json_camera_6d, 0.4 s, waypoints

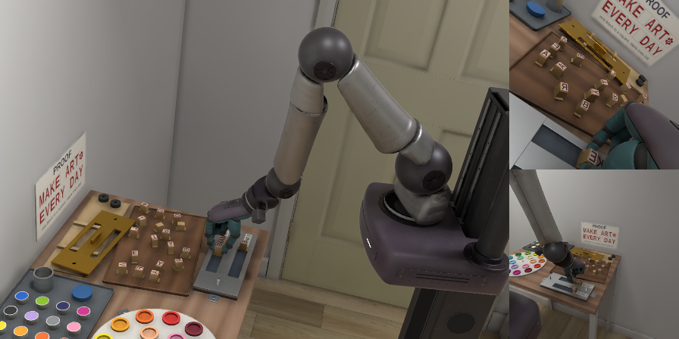R -83 179 1596, -16 84 51, -96 -25 10, 5, tips 15 32 124, 16 60 126, 7 44 64, -10 42 57, -22 41 52. Base. Camera 1005, 14 -85 -51
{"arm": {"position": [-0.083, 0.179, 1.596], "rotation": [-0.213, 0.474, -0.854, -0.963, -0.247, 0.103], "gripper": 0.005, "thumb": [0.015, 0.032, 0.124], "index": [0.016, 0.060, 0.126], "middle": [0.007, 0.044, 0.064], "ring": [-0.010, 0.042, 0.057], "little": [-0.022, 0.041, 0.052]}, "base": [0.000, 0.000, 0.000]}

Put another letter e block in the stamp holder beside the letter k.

{"arm": {"position": [-0.084, 0.182, 1.598], "rotation": [-0.213, 0.474, -0.854, -0.963, -0.248, 0.103], "gripper": 0.000, "thumb": [0.016, 0.041, 0.122], "index": [0.017, 0.051, 0.124], "middle": [0.007, 0.044, 0.064], "ring": [-0.010, 0.042, 0.057], "little": [-0.021, 0.040, 0.053]}, "base": [-0.001, 0.000, 0.000]}
